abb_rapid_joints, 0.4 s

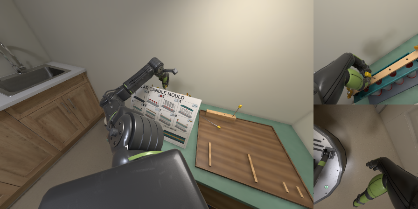R joints 19 27 -108 29 106 -22 21, 122 -332 437, -71 23 -67, 61 -28 -74, 96, tips 15 -12 123, 21 106 124, 4 106 125, -13 107 122, -28 104 102. L joints 139 120 -113 101 51 -78 29, 292 685 1023, 6 4 -100, -64 -76 -7, 4, tips 15 -34 124, 25 -56 126, 6 -51 125, -10 -43 56, -22 -42 51. Torso joints 451. Base. Head 73 42. Camera 44 82 1427, 22 71 -67, 96 -29 0
T_ROB_R: MoveAbsJ [19.4,27.3,-107.8,29.5,105.9,-22.1,21.2], vmax, fine, tool0;
T_ROB_R: g_MoveTo 96.0;
T_ROB_R: Set_thumb [15.0,-12.1,123.1];
T_ROB_R: Set_index [21.1,105.7,124.2];
T_ROB_R: Set_middle [4.0,106.4,125.3];
T_ROB_R: Set_ring [-12.5,106.7,121.6];
T_ROB_R: Set_little [-28.1,104.4,102.2];
T_ROB_L: MoveAbsJ [139.2,120.0,-112.9,100.9,50.9,-78.2,29.4], vmax, fine, tool0;
T_ROB_L: g_MoveTo 3.7;
T_ROB_L: Set_thumb [14.6,-34.5,123.9];
T_ROB_L: Set_index [25.1,-55.8,126.0];
T_ROB_L: Set_middle [6.0,-50.6,124.7];
T_ROB_L: Set_ring [-9.8,-43.1,56.2];
T_ROB_L: Set_little [-21.8,-42.1,51.0];
Set_torso [450.8];
Set_base [0.0,0.0,0.0];
Set_head [72.9,41.8];

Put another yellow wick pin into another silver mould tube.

T_ROB_R: MoveAbsJ [19.3,27.1,-107.6,29.1,106.0,-22.2,20.9], vmax, fine, tool0;
T_ROB_R: Set_thumb [14.9,-12.0,123.1];
T_ROB_R: Set_index [21.1,105.6,124.3];
T_ROB_R: Set_ring [-12.6,106.7,121.6];
T_ROB_L: MoveAbsJ [139.2,122.2,-116.6,100.9,49.1,-74.1,30.2], vmax, fine, tool0;
T_ROB_L: g_MoveTo 0.0;
T_ROB_L: Set_thumb [17.6,-44.5,120.9];
T_ROB_L: Set_index [22.1,-45.8,122.0];
T_ROB_L: Set_middle [6.1,-50.4,125.1];
T_ROB_L: Set_ring [-9.9,-43.3,56.1];
T_ROB_L: Set_little [-21.4,-42.1,50.9];
Set_base [0.0,-0.1,0.0];
